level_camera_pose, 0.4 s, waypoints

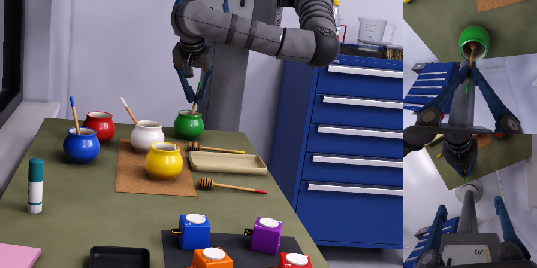R 13 119 1649, 0 100 1, -99 0 11, 124. L 21 346 1577, 13 88 46, -96 0 27, 6. Camera 452, 3 27 96, 99 -11 0
R503530662500600501401500511124 L505586644513588546404500527006

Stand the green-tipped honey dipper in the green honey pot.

L505589644513588546404500527024
